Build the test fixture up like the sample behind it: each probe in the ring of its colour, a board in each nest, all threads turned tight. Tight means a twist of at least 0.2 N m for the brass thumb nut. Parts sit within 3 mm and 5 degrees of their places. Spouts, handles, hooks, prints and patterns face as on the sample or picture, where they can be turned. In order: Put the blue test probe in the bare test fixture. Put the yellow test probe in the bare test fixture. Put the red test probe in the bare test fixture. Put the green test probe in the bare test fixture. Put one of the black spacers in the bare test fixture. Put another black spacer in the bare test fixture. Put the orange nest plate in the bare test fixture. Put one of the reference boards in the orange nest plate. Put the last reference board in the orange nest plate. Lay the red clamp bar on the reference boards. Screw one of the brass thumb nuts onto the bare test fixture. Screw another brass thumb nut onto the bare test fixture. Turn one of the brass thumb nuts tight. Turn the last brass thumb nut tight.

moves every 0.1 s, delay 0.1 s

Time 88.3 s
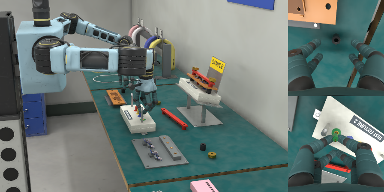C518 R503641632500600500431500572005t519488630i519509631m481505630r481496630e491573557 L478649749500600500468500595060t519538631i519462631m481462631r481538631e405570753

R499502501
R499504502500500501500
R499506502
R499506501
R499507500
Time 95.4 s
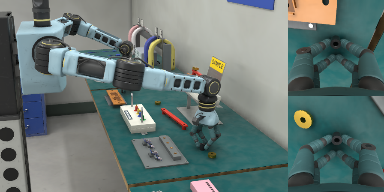C518 R557655581500600500420500559014t519487631i519517631m481507628r481493628e489582549 L479655749500600500468500595015t519515630i519484631m481493628r481506628e408571753

R478472516500505500500e495482484 L504473473t500497499i500506498m500496501r500504501
R466468526500507500500 L506470458
R456468534501508501500 L508471445i500506498m500498501r500502501
R450469539501509501500 L509473437t500495499m500500501
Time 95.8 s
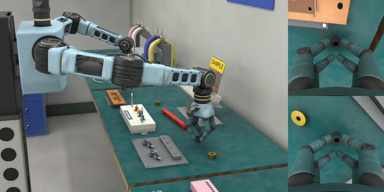C518 R550647587501600500423501564014t519486631i519517631m481506628r481493628e487576543 L481647740500600500468500595016t519515631i519483631m481490628r481510629e409568752

R447471542501510501500 L510474433i500508498m500502500r500498500
R445472543500510501500 L510475431t500494498i500509497m500503499r500497499
R444472544500510501500 L510476430t500493497i500511496m500504498r500496498
R443473544500510501500 L510476430t500492497i500512495m500504498r500496498
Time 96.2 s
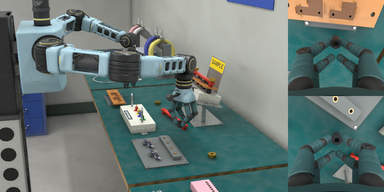C518 R534638600501600500430501572014t519486631i519517631m481506628r481493628e486572541 L484639719500600501468499595015t519515631i519483631m481491629r481508629e419564749

R443474545500510501500e505487511 L510477430t500492497i500514495m500505498r500495498e541483479
R444476544500510501500e506488515 L510477430
R447480541500509501500e507488519 L510478430m500503499
R452485537501508501500 L510480430
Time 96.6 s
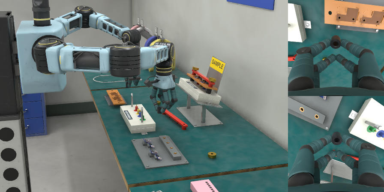C518 R516630614501600500438501579014t519486631i519517631m481506628r481493628e487568544 L488632697500600501468499595014t519514631i519484631m481493628r481506628e432559742

R462493530501507501500 L509483434
R472500522 L508488440
R483503513 L506496453
L505502466
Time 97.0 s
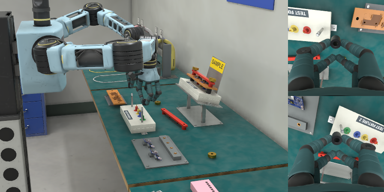C518 R505628624501600500444500583014t519486631i519517631m481506628r481493628e489567549 L491627676500600501468499595014t519514631i519484631m481493628r481506628e444556732

L502504480
Lt500495498i500509496m500499500r500501500
Lt500497499i500506498m500496501r500504501
hold
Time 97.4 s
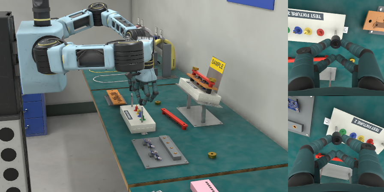C518 R503628625500600500444500583014t519486631i519517631m481506628r481493628e489567549 L493628670500600500468500595015t519515631i519484631m481492628r481507628e447556729

Lr500503501
hold
R499500500
R499501500 L500501501
R499503499 L500503501
